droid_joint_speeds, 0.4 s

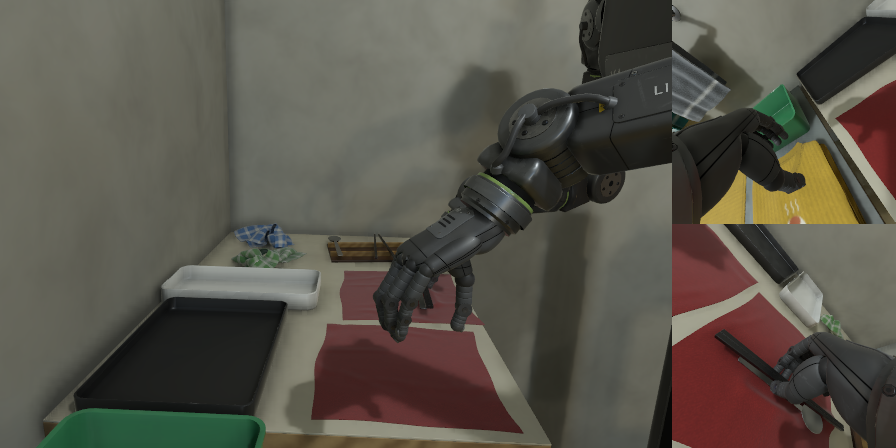R joints -11 13 -25 106 -15 -60 32, 399 -137 34, 0 -7 -100, 100 -1 0, 8, tips 13 29 104, 20 49 105, 6 49 105, -9 36 47, -18 35 42. L joints 28 73 -57 114 29 -53 67, 462 346 172, 0 0 -100, -98 -17 0, 50, tips 12 -8 104, 18 -71 106, 3 -71 105, -10 -71 102, -23 -73 92. Torso joints 930. Base. Camera 529 789 373, 5 -97 -24, -100 -6 2

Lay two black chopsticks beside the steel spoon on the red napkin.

[0.00, 0.01, 0.01, 0.00, 0.01, 0.01, -0.01, 1.00, 0.000, 0.000, 0.000, 0.000, 0.000, 0.000, 0.000, 0.000, 0.000, 0.000, 0.000, 0.000, 0.000, 0.000, 0.000, 0.00, 0.00, 0.00, 0.00, 0.00, 0.00, 0.00, 0.38, 0.000, 0.000, 0.000, 0.000, 0.000, 0.000, 0.000, 0.000, 0.000, 0.000, 0.000, 0.000, 0.000, 0.000, 0.000, 0.000, 0.000, 0.000, 0.000]
